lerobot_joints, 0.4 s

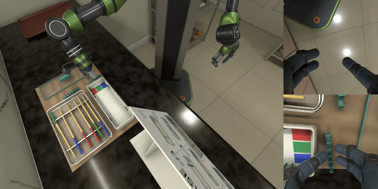R joints 45 0 90 36 -92 86, 383 -445 254, -5 -6 -100, -64 -77 7, 12, tips 0 -13 144, 12 16 146, -12 16 146. L joints -12 -29 85 -34 -82 -46, 173 264 109, 0 1 -100, -34 94 1, 40, tips 0 29 146, 12 -28 147, -12 -28 147. Torso joints 808. Base. Camera 780 -157 773, -50 -7 -86, -3 100 -6
{"right_j1.pos": 44.8, "right_j2.pos": -0.3, "right_j3.pos": 89.6, "right_j4.pos": 35.7, "right_j5.pos": -92.3, "right_j6.pos": 85.6, "right_grip.pos": 9, "right_thumb_x.pos": 0.0, "right_thumb_y.pos": -13.2, "right_thumb_z.pos": 144.1, "right_index_x.pos": 11.5, "right_index_y.pos": 15.5, "right_index_z.pos": 146.2, "right_middle_x.pos": -11.5, "right_middle_y.pos": 15.5, "right_middle_z.pos": 146.2, "left_j1.pos": -11.9, "left_j2.pos": -28.5, "left_j3.pos": 85.1, "left_j4.pos": -33.8, "left_j5.pos": -82.0, "left_j6.pos": -45.6, "left_grip.pos": 32, "left_thumb_x.pos": 0.0, "left_thumb_y.pos": 29.1, "left_thumb_z.pos": 145.6, "left_index_x.pos": 11.5, "left_index_y.pos": -27.9, "left_index_z.pos": 146.8, "left_middle_x.pos": -11.5, "left_middle_y.pos": -27.9, "left_middle_z.pos": 146.8, "t1.pos": 807.5, "forward.pos": 0.0, "left.pos": 0.0, "turn_left.pos": 0.0}

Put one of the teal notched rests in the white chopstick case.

{"right_j1.pos": 44.6, "right_j2.pos": 0.1, "right_j3.pos": 86.7, "right_j4.pos": 35.7, "right_j5.pos": -90.2, "right_j6.pos": 84.4, "right_grip.pos": 6, "right_thumb_x.pos": 0.0, "right_thumb_y.pos": -12.2, "right_thumb_z.pos": 145.4, "right_index_x.pos": 11.5, "right_index_y.pos": 11.5, "right_index_z.pos": 146.2, "right_middle_x.pos": -11.5, "right_middle_y.pos": 11.5, "right_middle_z.pos": 146.2, "left_j1.pos": -12.1, "left_j2.pos": -28.4, "left_j3.pos": 85.1, "left_j4.pos": -33.7, "left_j5.pos": -82.3, "left_j6.pos": -45.5, "left_grip.pos": 32, "left_thumb_x.pos": 0.0, "left_thumb_y.pos": 29.0, "left_thumb_z.pos": 145.0, "left_index_x.pos": 11.5, "left_index_y.pos": -27.5, "left_index_z.pos": 146.6, "left_middle_x.pos": -11.5, "left_middle_y.pos": -27.5, "left_middle_z.pos": 146.6, "t1.pos": 807.0, "forward.pos": 0.0, "left.pos": 0.0, "turn_left.pos": 0.0}
